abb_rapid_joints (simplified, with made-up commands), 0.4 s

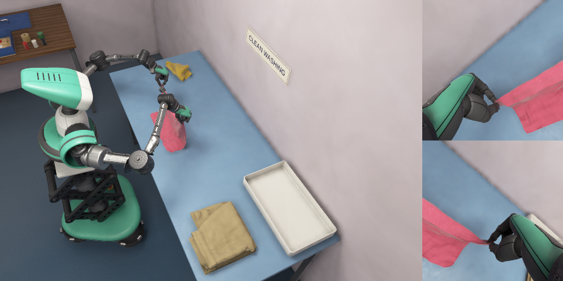R joints 105 44 -75 97 73 -90 49, 570 -159 1047, -14 -1 -99, 99 0 -14, 0, tips 10 45 121, 17 50 124, 6 45 63, -10 43 56, -22 42 51. L joints 102 45 -71 96 71 -91 48, 573 170 1047, -14 -1 -99, -99 0 14, 0, tips 16 -39 123, 17 -53 124, 7 -45 62, -10 -43 56, -22 -42 51. Torso joints 207. Base. Camera 190 -1274 2320, 28 57 -77, 91 -42 2
T_ROB_R: MoveAbsJ [104.8,44.4,-74.8,96.5,73.1,-90.2,49.4], v10, fine, tool0;
T_ROB_R: g_MoveTo 0.0;
T_ROB_R: Set_thumb [10.2,44.8,121.4];
T_ROB_R: Set_index [17.4,50.4,123.8];
T_ROB_R: Set_middle [6.4,44.9,62.8];
T_ROB_R: Set_ring [-10.4,42.6,55.8];
T_ROB_R: Set_little [-22.0,41.8,50.9];
T_ROB_L: MoveAbsJ [101.7,45.3,-70.9,96.3,71.5,-91.0,47.8], v10, fine, tool0;
T_ROB_L: g_MoveTo 0.0;
T_ROB_L: Set_thumb [15.8,-39.2,123.2];
T_ROB_L: Set_index [16.6,-53.2,123.8];
T_ROB_L: Set_middle [6.8,-45.1,62.5];
T_ROB_L: Set_ring [-10.5,-42.7,55.7];
T_ROB_L: Set_little [-21.9,-41.8,50.5];
Set_torso [207.4];
Set_base [0.0,0.0,0.0];

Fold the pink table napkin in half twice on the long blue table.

T_ROB_R: MoveAbsJ [101.6,41.4,-76.4,90.3,69.7,-85.3,46.8], v150, fine, tool0;
T_ROB_R: Set_thumb [19.2,70.2,108.3];
T_ROB_R: Set_index [22.8,23.7,107.2];
T_ROB_R: Set_middle [6.4,45.0,62.7];
T_ROB_R: Set_ring [-10.6,42.5,56.1];
T_ROB_R: Set_little [-21.5,41.7,50.8];
T_ROB_L: MoveAbsJ [98.7,42.4,-72.5,90.1,68.1,-86.1,45.2], v150, fine, tool0;
T_ROB_L: Set_thumb [19.7,-69.8,107.6];
T_ROB_L: Set_index [22.5,-26.0,108.7];
T_ROB_L: Set_middle [6.8,-45.2,62.5];
T_ROB_L: Set_ring [-10.7,-43.1,55.6];
T_ROB_L: Set_little [-21.4,-41.8,50.4];
Set_base [-0.2,0.0,0.0];
